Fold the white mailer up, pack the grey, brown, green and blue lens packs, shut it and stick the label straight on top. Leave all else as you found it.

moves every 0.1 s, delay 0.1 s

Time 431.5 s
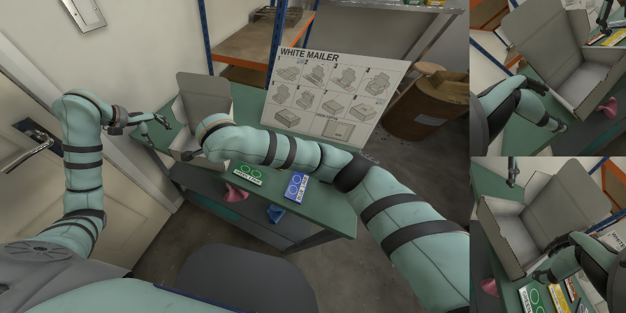C555 R488595327499600509493491599040t513513604i518566605m503566605e562574293 L431596345526596495456508411070t513501605i517417606m504420605e400605274

R503499498 L492499501499495497500
hold
L501498499
Lt500497501i500494499m500501500
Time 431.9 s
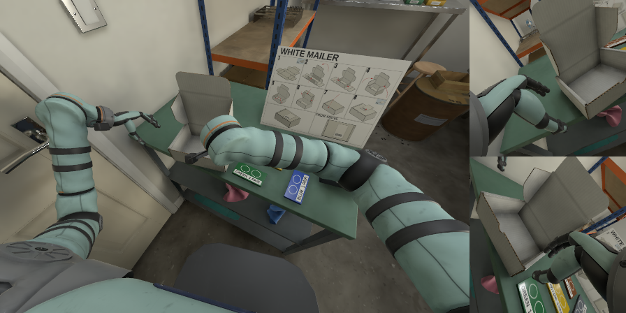C555 R490595326499600509493491599040t513513604i518566605m503566605e564573293 L425596346535593496467508406068t513501604i517421607m504420605e399605272

Lt500492501i500497499m500502500
R501499498 Lt500501500i500498499m499500500
R501498496 L502498498i500501499m500499500
Li500502499m500499500
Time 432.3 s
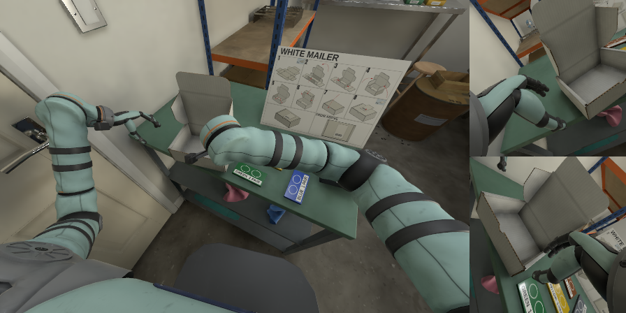C555 R490595326500600509493491599040t513513604i518566605m503566605e564573293 L425596346535594496467508406065t513497605i517418606m504421605e398605272

Lt500499500i500499500m500501500
Lt500493501i500501501m500502500
Lt500501500i500502500m500499500
Lm500499500 B499501501
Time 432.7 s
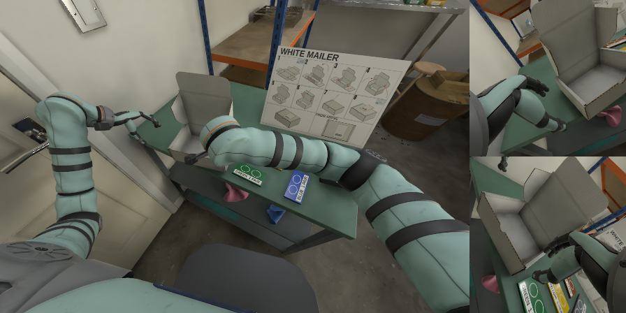C555 R490595326500600509493491599040t513513604i518566605m503566605e564573293 L425596346535594496467508406065t513497605i517418606m503422605e398605272

Lt500504499i501500499 B492505511
Li501499500 B481511528
B471517543
B467520550
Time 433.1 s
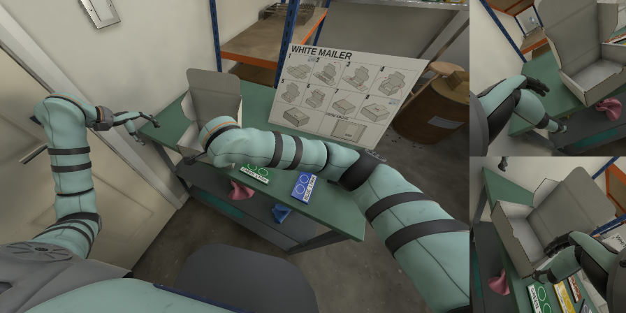C555 R489595324499600508493492599040t513513604i518566605m503566605e564573291 L424595345534594495467507406068t512501604i518420606m503420605e398605273

B469518545
B478513532
hold
hold
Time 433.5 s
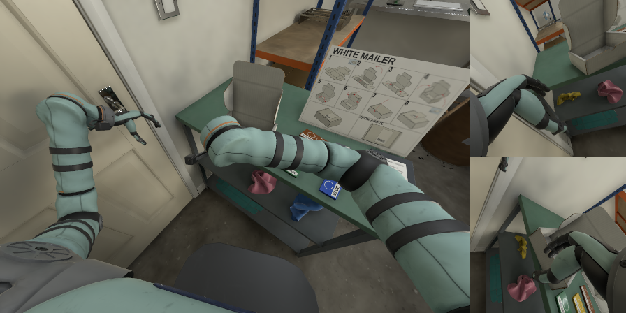C554 R491595327500600510493491599040t513513604i518566605m503566605e568573295 L426596347536593497467509406068t512501604i518420606m503421605e402605276

hold
hold
hold
hold
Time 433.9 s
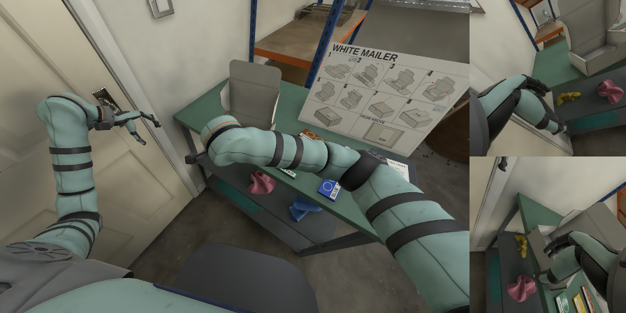C555 R489595325499600508493491599040t513513604i518566605m503566605e563573292 L425596346535594496467508406068t512501604i518420606m503420605e397605271

hold
hold
hold
hold
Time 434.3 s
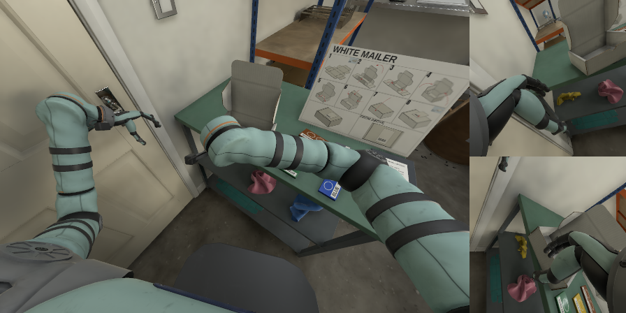C555 R490595326500600509493491599040t513513604i518566605m503566605e564573293 L425596346535594496467508406068t512501604i518420606m503421605e398605272

R522501501500494500500t500497500i500503500m500503500
R545503503499489499500t500491500i500509500m500509500
R555504505499488499500t500486500i500514500m500514500
R556504506499487500500i500511500
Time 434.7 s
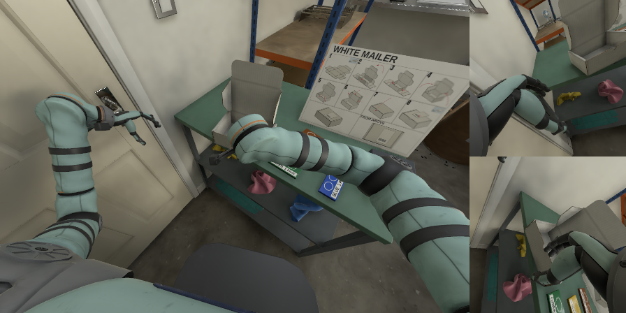C555 R503596327499600508482492598050t513508605i518571605m503571606e576575291 L425596346535594496467508406068t512501604i518420606m503420605e399605272

R554505506498487500500
R552505506498488499500
R552504506499487499500
R553504505499487499500
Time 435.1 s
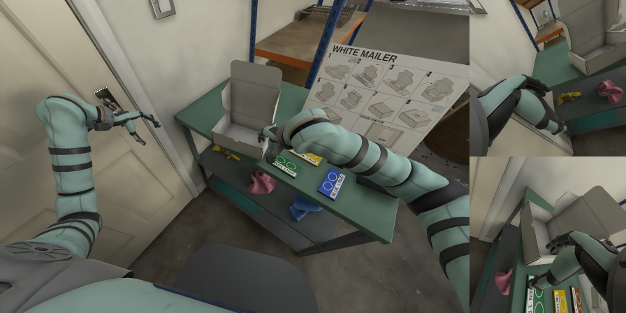C555 R526599330498600506463494593068t513499605i518580605m503580605e598578279 L425596346535594496467508406068t512501604i518420606m503420605e398605272

R554505505499488499500e533500469
R554505506499487499500e527500471
R554504506499487499500e522497474
R553504506499487499500
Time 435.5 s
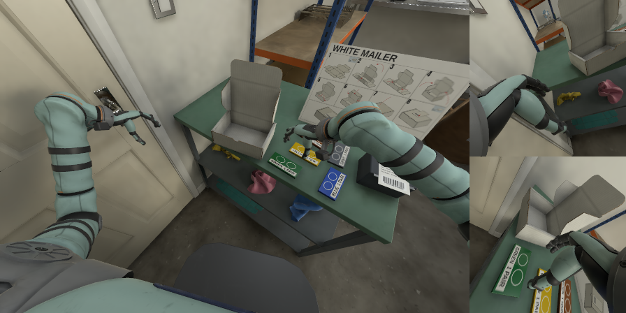C555 R550601333499600504445496583068t513499604i518580605m503580605e614577265 L425595346535594496467508406068t512501604i518420606m503420605e398605272

R552505506499487499500
R552505506499487499500
R553504506499488499500
R553504506499488499500
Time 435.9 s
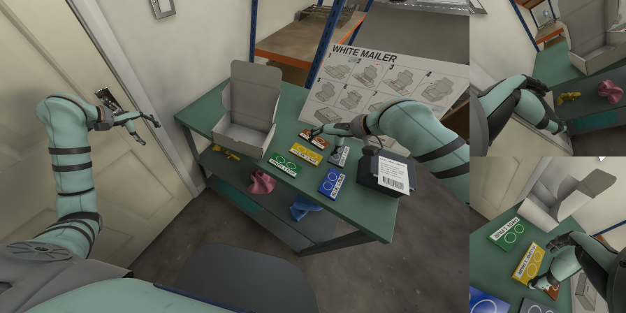C555 R573604337499600502430498571068t513499604i518580605m503580605e621575256 L425595346535594496467508406068t512501604i518420606m503420605e398605272

R552505505499487498500
R548504505499488498500
R529502502499493499500
R509499500
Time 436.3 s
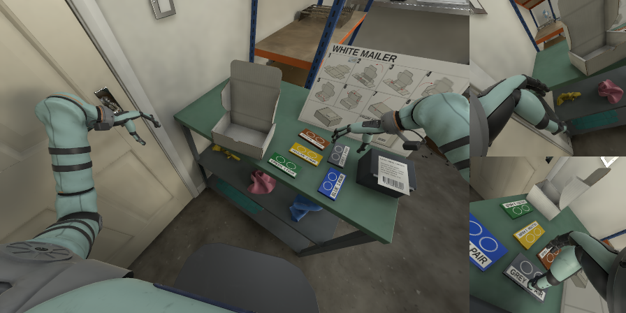C555 R595607339499600500418499558068t513499604i518580605m503580605e622573256 L425595346535594496467508406068t512501604i518420606m503420605e398605272

hold
hold
hold
R500499499
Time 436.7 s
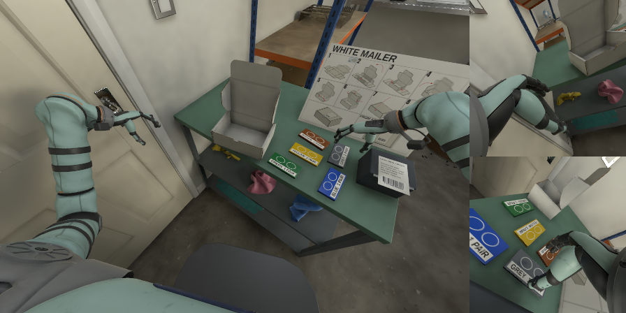C555 R596606339500600500418500557068t513499604i518580605m503580605e622573257 L425595346535594496467508406068t512501604i518420606m503420605e398605272

hold
R499499500
hold
R500499499
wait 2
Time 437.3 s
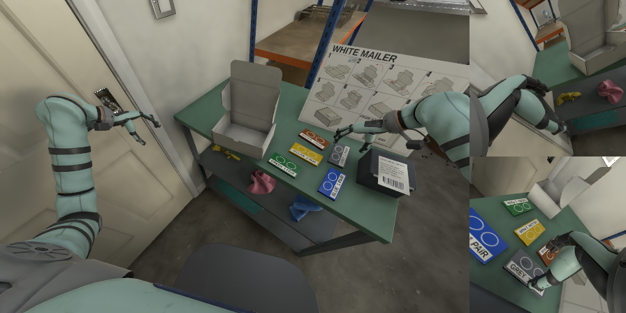C555 R595607340500600500418500557068t513499604i518580605m503580605e622573257 L425595346535594496467508406068t512501604i518420606m503420605e398605272

R500518499t500498500i500502500m500502500
R500537499
R500536498
R500527498
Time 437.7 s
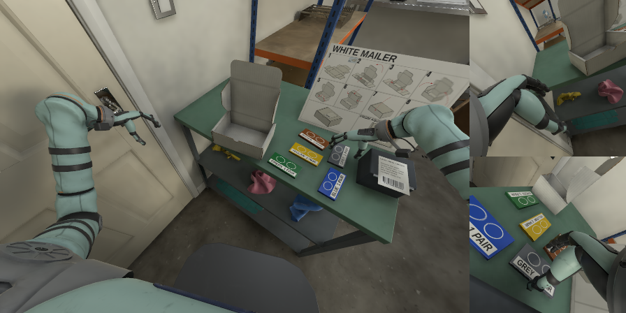C555 R595617339499600499418500557072t513497604i518581605m503582605e620577256 L425595346535594496467508406068t512501604i518420606m503420605e398605272

R500514499
hold
hold
hold
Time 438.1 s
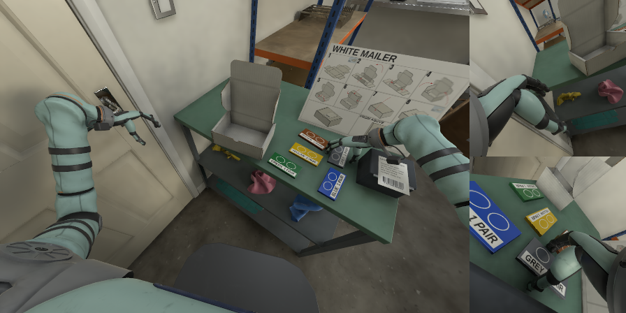C555 R596623339500600500418500557072t513497604i518582605m503582605e619581256 L425595346535594496467508406068t512501604i518420606m503421605e398605272

Rt500503500i500497500m500498500
Rt500509500i500491500m500492500
Rt500512500i500488500m500488500
Rt500511500i500489500m500488500
Rt500504500i500495500m500495500
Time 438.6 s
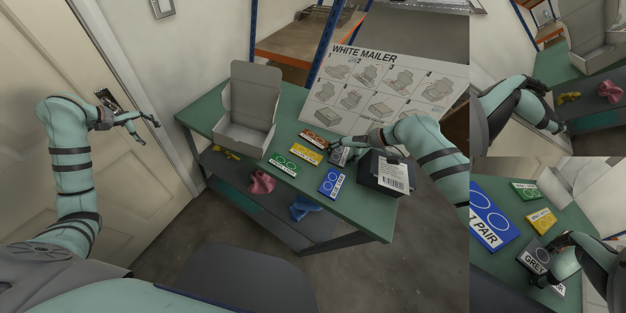C555 R596623339500600500418500557055t513505605i518572605m503573605e619581256 L425595346535594496467508406068t512501604i518420606m503420605e398605272

R500499499500499500500t500501500i500499500m501500500
Rt500508500i500496500m500499500
Rt500515499i499492499m500497499
Rt501518498i499489499m500495499
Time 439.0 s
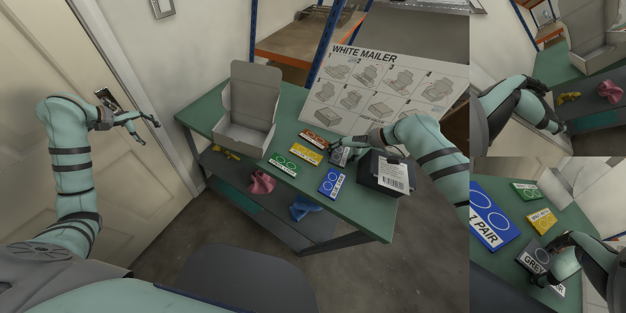C555 R596623340500600500417500556052t513506605i518571605m503572605e619581256 L425595346535594496467508406068t512501604i518420606m503420605e398605272

hold
Rt501517498i500488499m500493499
hold
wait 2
R500495498
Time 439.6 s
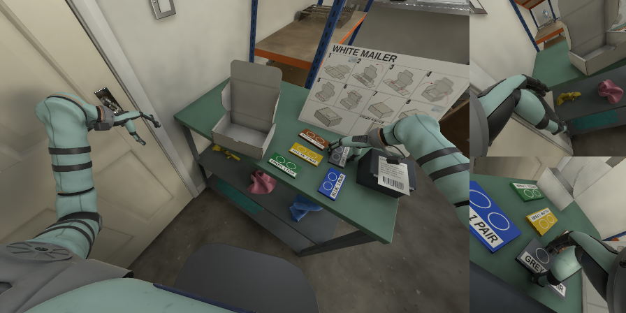C555 R596623340500600500417500556050t513508604i518570605m503571605e619581256 L425595346535594496467508406068t512501604i518420606m503420605e398605272

R500476499
R499455499500501500500
R492449498500504500500
R483452498500507500500
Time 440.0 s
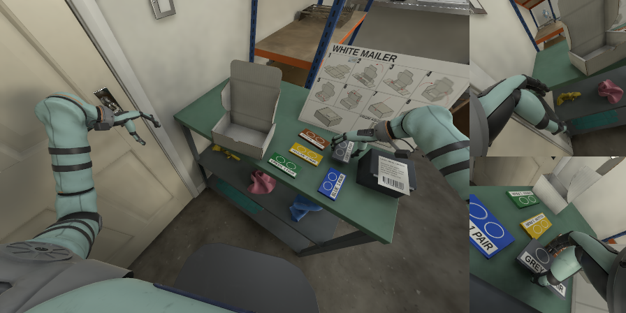C555 R595613339500600500418500557050t513508604i518570605m503571605e621576256 L425595346535594496467508406068t512501604i518420606m503420605e398605272

R469466498500514500500
R455481497500521501500e500497501
R449491496500523501500
R448497496500524500500
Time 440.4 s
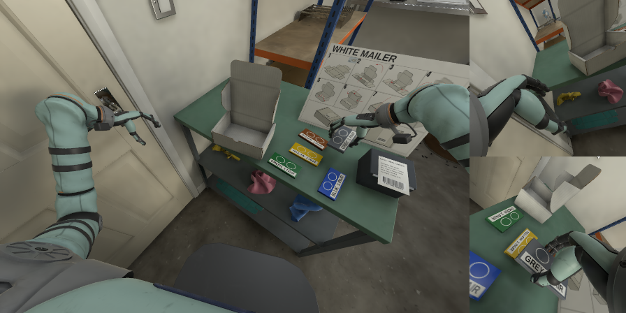C555 R582598339501600500432501573050t513508604i518570605m503571605e623570256 L425596346535594496467508406068t512501604i518420606m503420605e398605272

R448498496500524500500
R447498496501524501500
R447498496501525501500e476504531
R448498497500525501500
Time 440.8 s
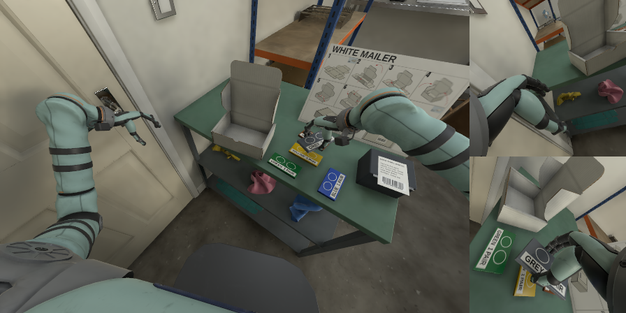C555 R559598337501600500463501593050t513508604i518570605m503571605e618569264 L425596346535594496467508406068t512501604i518420606m503420605e398605272

R448498499500524501500
R448498501500524501500
R449498507500524500500
R450498514500522500500
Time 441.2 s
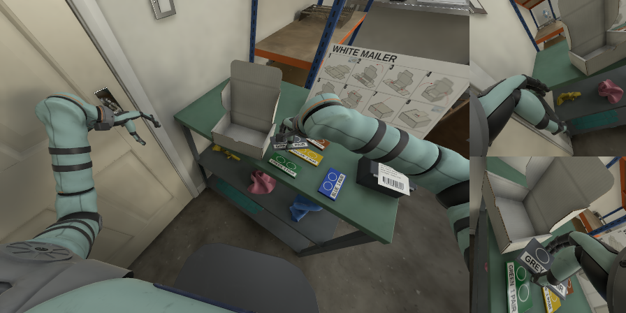C555 R535598337500600500500500600050t513508604i518570605m503571605e602568281 L425596346535594496467508406068t512501604i518420606m503420605e398605272

R454498521501519501500
R459499528501517501500
R464500534500514500500
R469503538501511500500
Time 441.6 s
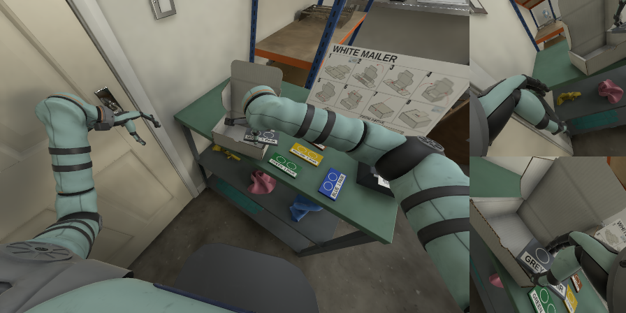C555 R515598347500600499530500595050t513508604i518570605m503571605e576563294 L425596346535594496467508406068t512501604i518420606m503420605e398605272

R477515535501509501500
R484527529501506502500
R494539518
R502545508502501501500
